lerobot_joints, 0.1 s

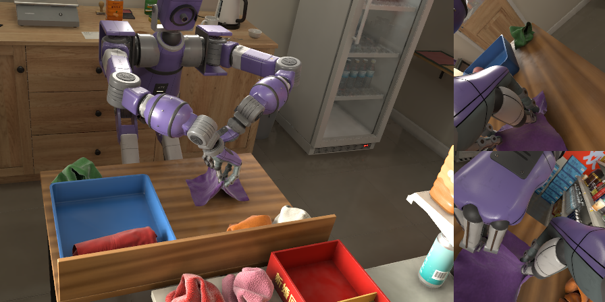R joints 122 12 -96 56 123 -61 -55, 606 52 78, 0 0 -100, 0 100 0, 0, tips 14 38 125, 22 50 126, 4 51 125, -12 47 121. L joints 128 41 -103 100 114 -48 -44, 513 49 79, 9 0 -100, 0 100 0, 0, tips 13 -40 125, 23 -50 126, 5 -52 127, -13 -47 122. Torso joints 338. Base. Camera 1686 -533 927, -75 40 -52, 38 91 16
{"right_j1.pos": 122.1, "right_j2.pos": 12.1, "right_j3.pos": -95.5, "right_j4.pos": 55.7, "right_j5.pos": 122.7, "right_j6.pos": -61.2, "right_j7.pos": -55.4, "right_grip.pos": 0, "right_thumb_x.pos": 13.9, "right_thumb_y.pos": 38.1, "right_thumb_z.pos": 125.2, "right_index_x.pos": 22.4, "right_index_y.pos": 50.1, "right_index_z.pos": 125.6, "right_middle_x.pos": 4.2, "right_middle_y.pos": 50.8, "right_middle_z.pos": 125.4, "right_ring_x.pos": -12.1, "right_ring_y.pos": 47.1, "right_ring_z.pos": 121.4, "left_j1.pos": 128.2, "left_j2.pos": 41.5, "left_j3.pos": -102.6, "left_j4.pos": 99.7, "left_j5.pos": 113.7, "left_j6.pos": -48.0, "left_j7.pos": -43.8, "left_grip.pos": 0, "left_thumb_x.pos": 12.8, "left_thumb_y.pos": -39.9, "left_thumb_z.pos": 124.8, "left_index_x.pos": 23.2, "left_index_y.pos": -49.8, "left_index_z.pos": 125.6, "left_middle_x.pos": 4.7, "left_middle_y.pos": -51.6, "left_middle_z.pos": 126.6, "left_ring_x.pos": -12.8, "left_ring_y.pos": -47.1, "left_ring_z.pos": 122.0, "t1.pos": 337.7, "forward.pos": 0.0, "left.pos": 0.0, "turn_left.pos": 0.0}

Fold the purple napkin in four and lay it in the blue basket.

{"right_j1.pos": 125.0, "right_j2.pos": 12.3, "right_j3.pos": -95.7, "right_j4.pos": 56.0, "right_j5.pos": 124.3, "right_j6.pos": -62.9, "right_j7.pos": -54.4, "right_grip.pos": 0, "right_thumb_x.pos": 16.4, "right_thumb_y.pos": 59.9, "right_thumb_z.pos": 116.7, "right_index_x.pos": 19.9, "right_index_y.pos": 38.4, "right_index_z.pos": 120.3, "right_middle_x.pos": 4.7, "right_middle_y.pos": 45.1, "right_middle_z.pos": 122.4, "right_ring_x.pos": -12.1, "right_ring_y.pos": 47.1, "right_ring_z.pos": 121.4, "left_j1.pos": 130.7, "left_j2.pos": 41.9, "left_j3.pos": -101.2, "left_j4.pos": 100.2, "left_j5.pos": 115.3, "left_j6.pos": -50.7, "left_j7.pos": -42.7, "left_grip.pos": 0, "left_thumb_x.pos": 16.5, "left_thumb_y.pos": -60.6, "left_thumb_z.pos": 116.7, "left_index_x.pos": 19.3, "left_index_y.pos": -38.4, "left_index_z.pos": 121.0, "left_middle_x.pos": 5.0, "left_middle_y.pos": -43.0, "left_middle_z.pos": 122.5, "left_ring_x.pos": -12.7, "left_ring_y.pos": -47.0, "left_ring_z.pos": 121.7, "t1.pos": 337.6, "forward.pos": 0.0, "left.pos": 0.1, "turn_left.pos": 0.0}
